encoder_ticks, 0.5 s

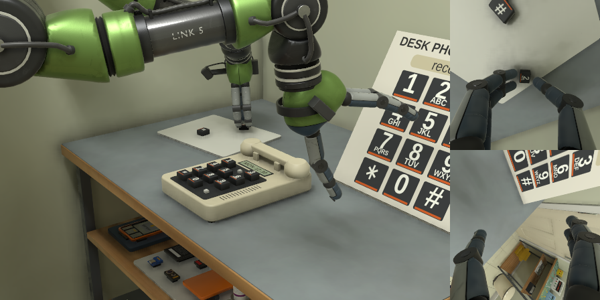R joints 10 -6 105 0 -91 0, 534 -299 1012, 72 -12 -68, 67 -12 73, 126, tips 0 -75 146, 12 74 147, -12 74 147. L joints 2 23 46 -45 -54 -94, 620 301 874, 7 1 -100, 43 90 4, 25, tips 0 22 146, 12 -20 146, -12 -21 147. Torso joints 838. Base. Camera 23 -1002 1339, 36 86 -35, 92 -40 -3
2162,1980,3238,2051,1007,2049,126,0,-75,146,12,74,147,-12,74,147,2069,2314,2574,1534,1436,982,25,0,22,146,12,-20,146,-12,-21,147,838,0,0,2048

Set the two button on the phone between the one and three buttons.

2161,1980,3238,2051,1007,2049,126,0,-75,146,12,74,147,-12,74,147,2069,2334,2518,1515,1459,1013,15,0,17,146,12,-16,146,-12,-15,147,838,0,0,2048
